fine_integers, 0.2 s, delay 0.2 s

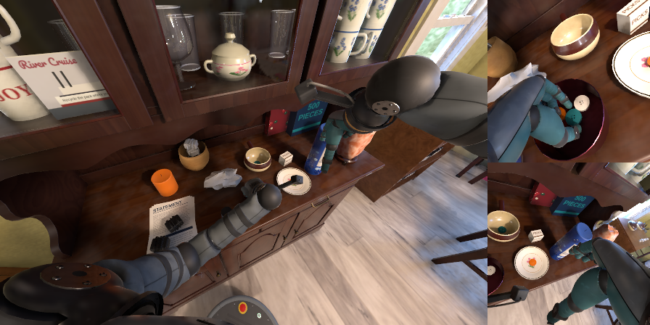R 478 -65 287, 0 0 -100, 100 0 0, 96, tips 15 -12 123, 21 106 124, 4 106 125, -13 107 122, -28 104 102. L 462 79 19, 11 -12 -99, -72 -69 0, 18, tips 15 -24 125, 15 -70 126, 6 -43 74, -10 -40 66, -21 -39 59. Camera 130 26 559, 65 23 -72, 33 -94 0
47810,-6454,28687,-22190,-22218,24,9600,1492,-1201,12307,2112,10562,12425,394,10631,12533,-1256,10666,12164,-2816,10434,10224,46186,7942,1877,28244,-12006,2231,1803,1514,-2356,12450,1515,-6983,12572,589,-4334,7412,-983,-4044,6616,-2097,-3870,5945

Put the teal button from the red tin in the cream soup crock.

47812,-6437,28691,-22197,-22228,24,9600,1492,-1200,12307,2112,10562,12425,393,10631,12533,-1256,10666,12164,-2816,10434,10224,46161,7976,2069,28244,-11996,2182,1793,1534,-2350,12458,1442,-6985,12524,582,-4326,7413,-988,-4011,6611,-2065,-3871,5944
